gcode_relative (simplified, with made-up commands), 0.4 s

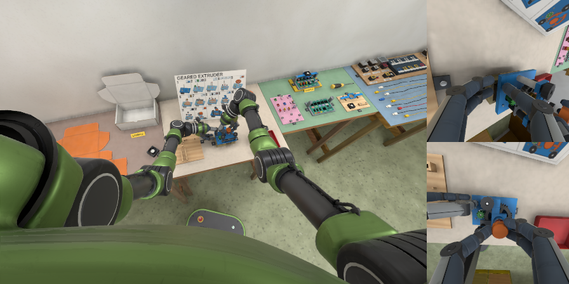R 589 46 136, 2 -3 -100, 60 -80 4, 18, tips 0 -17 144, 12 18 146, -12 19 146. L 581 125 57, 26 -52 -81, 36 -73 58, 14, tips 0 16 145, 12 -14 147, -12 -14 147. Base. Head 13 63. Camera 93 15 964, 44 10 -89, 22 -98 0

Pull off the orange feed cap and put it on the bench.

T1 G91 G1 X-12.1 Y-23.3 Z2.3 A0.4 B0.1 C-2.5 S3.7
T1 M100 (thumb) 0.0 -8.6 6.2
T1 M100 (index) 0.0 7.0 4.0
T1 M100 (middle) 0.0 7.0 4.0
T2 G91 G1 X0.6 Y0.6 Z26.9 A0.0 B0.0 C0.0 S9.9
